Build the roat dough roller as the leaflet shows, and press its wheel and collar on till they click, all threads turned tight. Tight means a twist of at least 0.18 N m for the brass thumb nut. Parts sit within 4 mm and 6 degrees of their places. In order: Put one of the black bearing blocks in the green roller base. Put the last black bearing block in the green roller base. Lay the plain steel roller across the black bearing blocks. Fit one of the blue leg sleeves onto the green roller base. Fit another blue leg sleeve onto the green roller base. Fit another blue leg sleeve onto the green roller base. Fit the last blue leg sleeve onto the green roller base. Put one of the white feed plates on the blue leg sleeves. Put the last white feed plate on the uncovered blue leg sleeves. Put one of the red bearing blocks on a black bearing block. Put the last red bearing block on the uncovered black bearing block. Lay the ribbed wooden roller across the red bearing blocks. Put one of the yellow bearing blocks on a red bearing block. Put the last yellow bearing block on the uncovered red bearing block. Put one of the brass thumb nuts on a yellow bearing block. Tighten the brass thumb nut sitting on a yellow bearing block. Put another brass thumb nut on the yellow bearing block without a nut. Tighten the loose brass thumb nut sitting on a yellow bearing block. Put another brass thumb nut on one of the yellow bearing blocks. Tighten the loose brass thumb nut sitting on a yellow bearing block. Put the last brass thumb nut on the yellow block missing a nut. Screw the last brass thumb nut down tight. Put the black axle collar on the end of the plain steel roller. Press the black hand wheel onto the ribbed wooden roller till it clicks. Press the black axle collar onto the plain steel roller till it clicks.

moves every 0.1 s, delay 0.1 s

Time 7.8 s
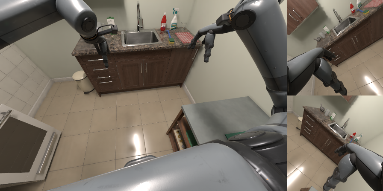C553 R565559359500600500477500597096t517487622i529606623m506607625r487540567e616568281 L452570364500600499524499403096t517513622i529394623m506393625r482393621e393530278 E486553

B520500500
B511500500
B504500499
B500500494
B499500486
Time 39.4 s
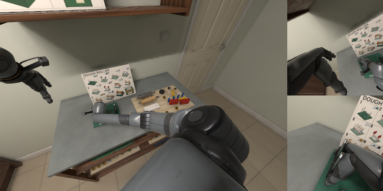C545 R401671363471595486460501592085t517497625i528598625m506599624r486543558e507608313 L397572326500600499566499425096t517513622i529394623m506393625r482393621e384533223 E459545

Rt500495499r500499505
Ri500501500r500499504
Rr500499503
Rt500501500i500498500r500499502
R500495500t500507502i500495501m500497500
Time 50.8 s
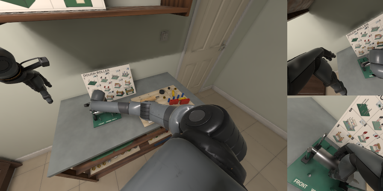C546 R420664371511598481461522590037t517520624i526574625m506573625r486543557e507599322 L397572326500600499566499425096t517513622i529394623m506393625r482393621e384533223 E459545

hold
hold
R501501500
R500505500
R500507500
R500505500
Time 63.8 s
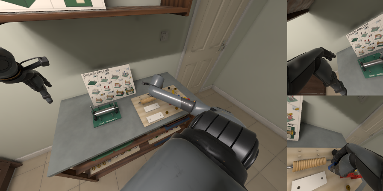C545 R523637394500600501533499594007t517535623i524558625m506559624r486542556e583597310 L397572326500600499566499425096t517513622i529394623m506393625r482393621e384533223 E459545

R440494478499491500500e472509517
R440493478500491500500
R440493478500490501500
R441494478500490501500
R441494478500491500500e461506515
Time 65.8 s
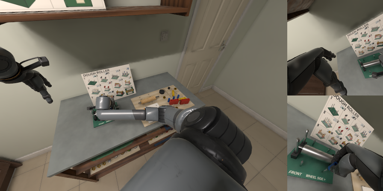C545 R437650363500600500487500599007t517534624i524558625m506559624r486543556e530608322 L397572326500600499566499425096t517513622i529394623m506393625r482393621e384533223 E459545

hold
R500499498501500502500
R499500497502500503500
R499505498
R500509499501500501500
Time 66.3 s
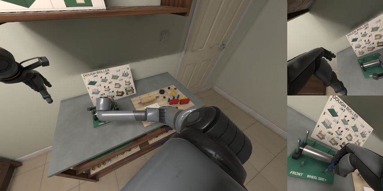C545 R436650363497600502487498599007t517534624i524558625m506558624r486542556e531609321 L397572326500600499566499425096t517513622i529394623m506393625r482393621e384533223 E459545

R500510500e502500500
R500508500
R500506500
R500507499
R500505500
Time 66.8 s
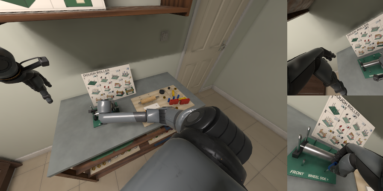C545 R436655363496600502487497599007t517534624i524558625m506558624r486543556e531609321 L397572326500600499566499425096t517513622i529394623m506393625r482393621e384533223 E459545

Rt502519493i499488495m500493497
hold
hold
hold
R500504500
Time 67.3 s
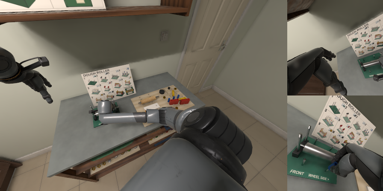C545 R436656363496600502487497599007t517535624i524558625m506559624r486543556e531609320 L397572326500600499566499425096t517513622i529394623m506393625r482393621e384533223 E459545

R500510500
R500517499
R500521500
R500519500
R501513500
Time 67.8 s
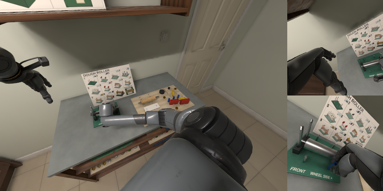C545 R436663363497600502487498599007t517535624i524558625m506559624r486543556e531611319 L397572326500600499566499425096t517513622i529394623m506393625r482393621e384533223 E459545

R500508500
R500505500
hold
hold
Rt501509497i499494498m500496498
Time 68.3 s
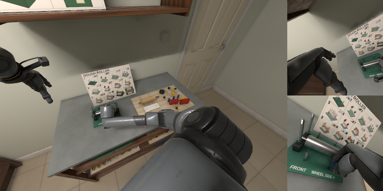C545 R436666363496600502487497599007t517535624i524558625m506559624r486543556e530611318 L397572326500600499566499425096t517513622i529394623m506393625r482393621e384533223 E459545

Rt500499500i500499500m500499500
Ri500501500m500501500
Rt500499500i500502500m500502500
Rt500499500i500502500m500503500
Rt500498500i500502500m500503500
Rt500493500i501508499m500507500r500499504
Rt500495500i501506499m500505500r500498506
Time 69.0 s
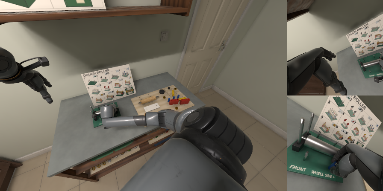C545 R436667363496600502487497599014t517531624i525561625m506562624r486543556e530611318 L397572326500600499566499425096t517513622i529394623m506393625r482393621e384533223 E459545

Rt500497500r500498507
Rr500499505
Rr500500504
Ri500499500
hold
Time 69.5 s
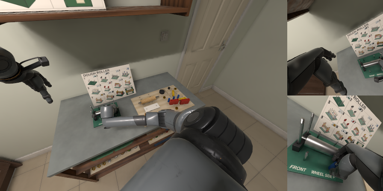C545 R436667363496600502487497599024t516527624i525567624m506567624r487540566e530611318 L397572326500600499566499425096t517513622i529394623m506393625r482393621e384533223 E459545

hold
R500492500t500497500i500504500m500503500
R501482500e504496506
R501468500i500503500e504493509
R501456501e503492509
R501449501e501491510
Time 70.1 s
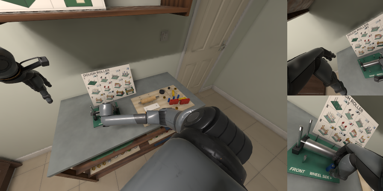C545 R436659363496600502487497599030t516524624i526570624m506570624r487540566e531610320 L397572326500600499566499425096t517513622i529394623m506393625r482393621e384533223 E459545

R506449502500502500500e502491510
R522460507500507500500
R540474514500513500500
R553490519499517499500
R559500521499519499500
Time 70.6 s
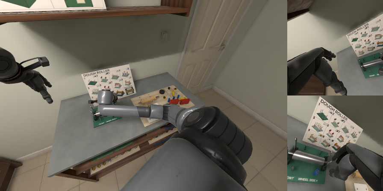C545 R446636366496600503497497600030t516524624i526570624m506570624r487540566e537607323 L397572326500600499566499425096t517513622i529394623m506393625r482393621e384533223 E459545

R561505521499520499500e535501493
R560507520499520500500e534500493
R559508520499519499500e531500491
R559509521499519499500e528500489
R559509521500520499500e526499489
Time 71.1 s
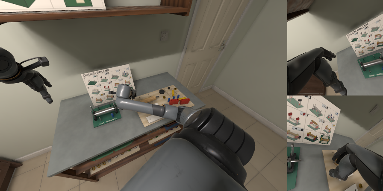C545 R478638377497600502533499595030t516524624i526570624m506570624r487540566e555607319 L397572326500600499566499425096t517513622i529394623m506393625r482393621e384533223 E459545

R559511520500520499500e524498489
R559511520500519499500e522498490
R559511521499519499500e519497491
R559511520499519499500e516497492
R558510520500519499500e514497493
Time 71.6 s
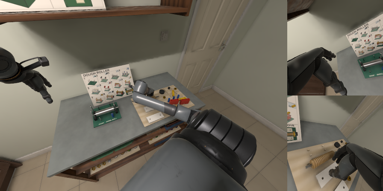C545 R511644388498600501565500576030t516524624i526570624m506570624r487540566e568606313 L397572326500600499566499425096t517513622i529394623m506393625r482393621e384533223 E459545

R558509520500519499500e511497495
R559508521500520500500e509496498
R560508521500520500500e507495500
R558509520499519499500e504494503
R549515517499516499500
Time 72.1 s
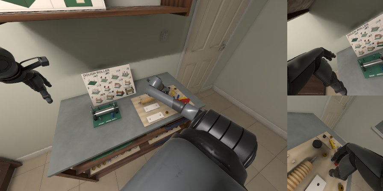C545 R543649398499600501588501548030t516524624i526570624m506570624r487540566e574604311 L397572326500600499566499425096t517513622i529394623m506393625r482393621e384533223 E459545

R538521513500512499500
R522521507501507499500
R507516503
R500509500
R499504499500500500500
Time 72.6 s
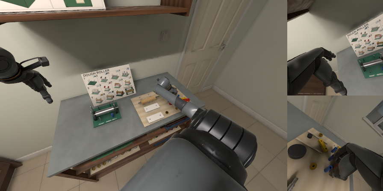C545 R561659404500600500595500530030t516524624i526570624m506570624r487540566e572604312 L397572326500600499566499425096t517513622i529394623m506393625r482393621e384533223 E459545

hold
R500501500
hold
hold
hold
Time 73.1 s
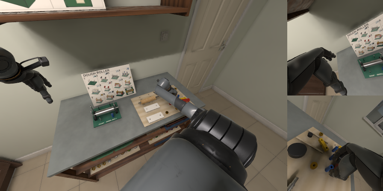C545 R561660404500600500595500530030t516524624i526570624m506570624r487540566e572604312 L397572326500600499566499425096t517513622i529394623m506393625r482393621e384533223 E459545

R499505499
R500510498
R500513499
R500513500
R500511500
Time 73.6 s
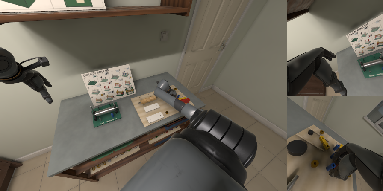C545 R561665403500600500595500530030t516524624i526570624m506570624r487540566e571605312 L397572326500600499566499425096t517513622i529394623m506393625r482393621e384533223 E459545

R500507500
hold
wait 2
Rt500507500i500496500m500495500
hold
Ri500496500m500495500
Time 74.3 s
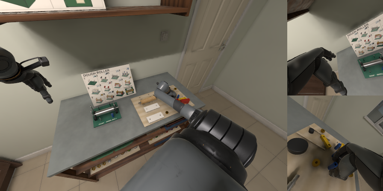C545 R561667404500600500595500530027t516525624i526569624m506569625r487540566e570606312 L397572326500600499566499425096t517513622i529394623m506393625r482393621e384533223 E459545

Rt500505500i500496500m500495500
Rt500505500i500496500m500495500
Rt500505500i500496500m500495500
Rt500501500i500495500m500495500
Ri500495500m500500499
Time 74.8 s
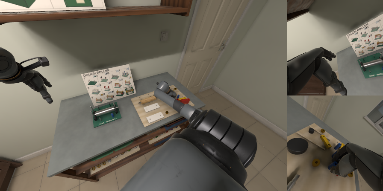C545 R561667404500600500595500530012t516533624i525563625m506561625r487540566e570606312 L397572326500600499566499425096t517513622i529394623m506393625r482393621e384533223 E459545

Rt501506498i500499499m500498498
R500501500t502518494i500496498m500494497r500500498
Rt503522492i499493497m500491496r500500497
Rt502519494i499491497m500491497r500500497
Rt502517494r500500497
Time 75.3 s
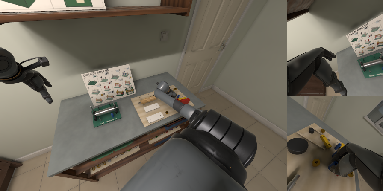C545 R561667404500600500595500530008t517536623i525561624m506560624r487541564e570606312 L397572326500600499566499425096t517513622i529394623m506393625r482393621e384533223 E459545

Rr500500497
Rr500500497
hold
Rr500501497
R500496500
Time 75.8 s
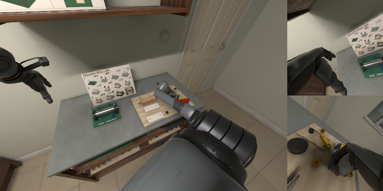C545 R561667404500600500595500530008t517536623i525561624m506559624r487541560e570606312 L397572326500600499566499425096t517513622i529394623m506393625r482393621e384533223 E459545

R500488500
R499475500r500501498
R499461499e511491502
R490455496500497500500e512490502
R475459491500490500500t502519493i499489497m500490496r500501500
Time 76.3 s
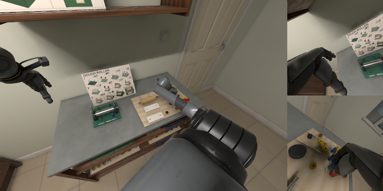C545 R560654403500600501595500531008t516536623i525561624m506559625r486542556e573604312 L397572326500600499566499425096t517513622i529394623m506393625r482393621e384533223 E459545

R460469486500484500500t503522492i499488496m500489495
R448482481499481500500t503524490i499487495m500488494
R441491479499479500500e497503499
R440494479500477500500e496502502
R441493479500477500500t504524490e493502504
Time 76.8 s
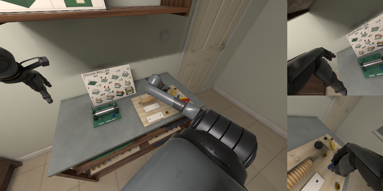C545 R535642395500600500580500560007t516536623i525560624m506559624r486543556e575603311 L397572326500600499566499425096t517513622i529394623m506393625r482393621e384533223 E459545

R441492479500477500500e490502506
R441491479500477500500e487501508
R441490479499478501500e485501510
R441489479499478501500e482501512
R441488479500477501500e480501513
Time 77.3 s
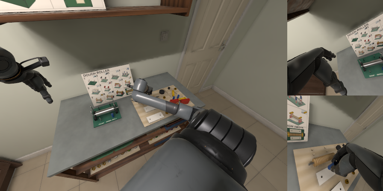C545 R502637384500600500548500588007t516536623i525560624m506559624r486543556e569604315 L397572326500600499566499425096t517513622i529394623m506393625r482393621e384533223 E459545

R442487479500477501500e477500513
R442487479500478500500t504521492i499489496m500489495e474499513
R442488479500478500500t504520492i499490496m500490495e472498514
R442490479499478501500t504522491i499489496m500489495
R441493479499477501500t504524490i499487495m500488494
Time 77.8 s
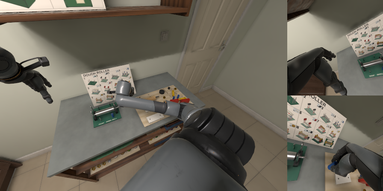C545 R470630373500600501507499600007t516536623i525561624m506559624r486543556e555604323 L397572326500600499566499425096t517513622i529394623m506393625r482393621e384532223 E459545

R441495479500477501500
R441497479500477501500
R441498479500478501500e465493508
R441500479500478501500
R441501479500478501500
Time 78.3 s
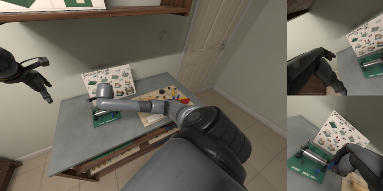C545 R434629360500600500460500592007t516537623i525561624m506559624r486543556e532602328 L397572326500600499566499425096t517513622i529394623m506393625r482393621e384533223 E459545

R447510481500480501500
R458523486500484501500
R474536491499490501500
R489542496499496501500e496507493
R499538500500499501500
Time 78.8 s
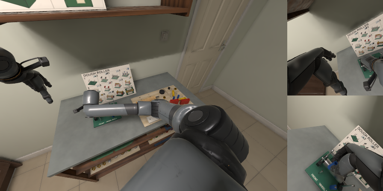C545 R414642353500600500439500579007t516537623i525561624m506559624r486543556e520602326 L397572326500600499566499425096t517513622i529394623m506393625r482393621e384533223 E459545

R502527501
R501516500t503521492i499489496m500489495
R501508500t503516494i499491497m500492496
R501503500
hold
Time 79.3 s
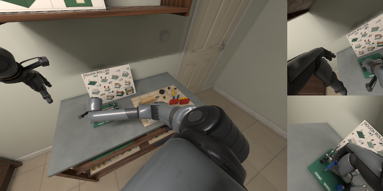C545 R414650353499600500439500579007t517536623i525561624m506559624r486543556e521604324 L397572326500600499566499425096t517513622i529394623m506393625r482393621e384533223 E459545

hold
hold
R501500499502500501500
R501500497503500501500
R501504497502500501500
R501507499
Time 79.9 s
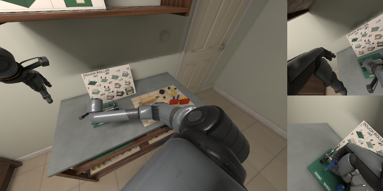C545 R415650353499600502439497579007t517536623i525561624m506559624r486543556e522604324 L397572326500600499566499425096t517513622i529394623m506393625r482393621e384533223 E459545

R500508500
R500506500
R500507500
R500507500
R500505500
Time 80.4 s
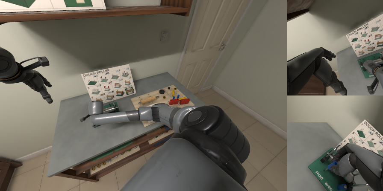C545 R415654353498600503439496579007t517536623i525561624m506559624r486543556e522605323 L397572326500600499566499425096t517513622i529394623m506393625r482393621e384533223 E459545

hold
hold
hold
R501504500
R501510500
R500517499
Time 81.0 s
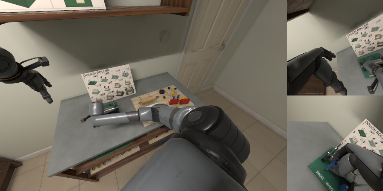C545 R415656353498600503439496579007t517536623i525561624m506559624r486543556e522606322 L397572326500600499566499425096t517513622i529394623m506393625r482393621e384533223 E459545

R500521499
R500519500501500500500
R500513500t502517494m500492497
R500508499
R500505499
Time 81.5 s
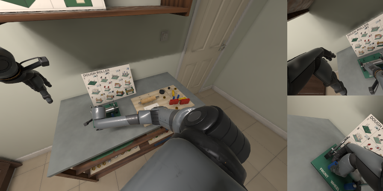C545 R415665353498600504439496579007t517536623i525561624m506559624r486543556e521608320 L397572326500600499566499425096t517513622i529394623m506393625r482393621e384533223 E459545

R500502500
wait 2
Rt501508497i500495498m500496498
Rt500501500i500499500m500499500
Rt500499500i500501500m500501500
Rt500499500i500502500m500502500
Rt500499500i500502500m500502500
Rt500498500i500503500m500503500
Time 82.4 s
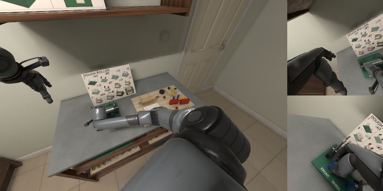C545 R415666353498600504439496579011t516534624i525563624m506561625r486543556e520608319 L397572326500600499566499425096t517513622i529394623m506393625r482393621e384533223 E459545

Rt500493500i501506500m500506500r500498504
Rm500505500r500497506
Ri500502500m500503500r500498507
Rt501499500i500498500r500499505
Rr500500504
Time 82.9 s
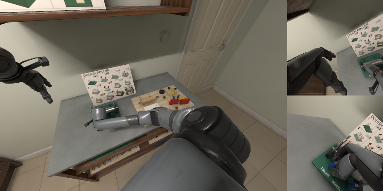C545 R415667353498600504439496579024t516527624i526569624m506566624r487540562e520608319 L397572326500600499566499425096t517513622i529394623m506393625r482393621e384533223 E459545

hold
hold
R500493500t500496500i500504500m500506500e501496505
R500483500m500507500
R500469500m500504500
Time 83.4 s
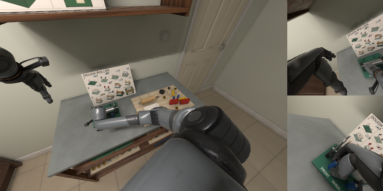C545 R415666353498600504439496579025t517526624i525567624m506568624r487540566e521608320 L397572326500600499566499425096t517513622i529394623m506393625r482393621e384533223 E459545

R501457501m500500501
R501450501m500498500
R505449502500501499500
R519457507500506499500e512491512
R536469514499510500500e525495510
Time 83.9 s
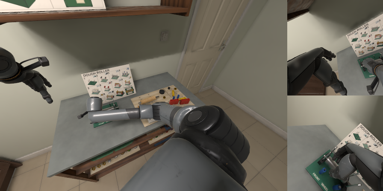C545 R416643353498600504439496579030t517523624i526570624m506570625r487540566e523604325 L397572326500600499566499425096t517513622i529394623m506393625r482393621e384533223 E459545

R549484519499514500500e536500504
R557496522499516500500e541503499
R559501522499516500500e542503497
R559501522500516499500e542501495
R559501522500517499500e540499493
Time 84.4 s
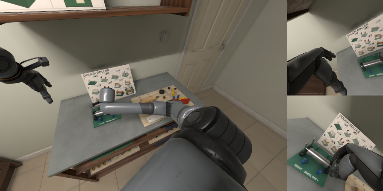C545 R442634363498600503461496592030t517523624i526570624m506570624r487540566e541603327 L397572326500600499566499425096t517513622i529394623m506393625r482393621e384533223 E459545

R559502522499517499500e539497492
R559504522499517499500e538496490
R558505522500517500500e536495489
R558507522500516500500
R558509522500516499500
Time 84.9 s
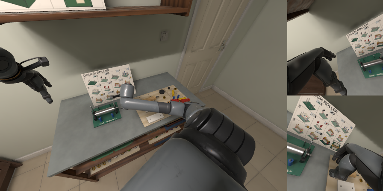C545 R474635374499600503491497600030t517523624i526570624m506570624r487540566e563602322 L397572326500600499566499425096t517513622i529394623m506393625r482393621e384533223 E459545

R557510522500516499500
R557511522500517500500
R557511522500517500500e524492487
R557511521499516499500
R557510521499516499500
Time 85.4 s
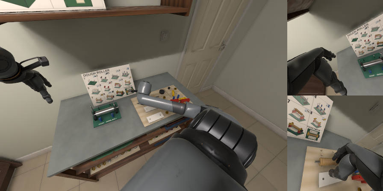C545 R506641386500600503522498597030t517523624i526570624m506570624r487540566e579598314 L397572326500600499566499425096t517513622i529394623m506393625r482393621e384533223 E459545

R557510522500516500500
R557509522500516500500
R558508521500517499500e510494493
R558506521500517499500e508493496
R558505522500516500500e506495498 L500500500
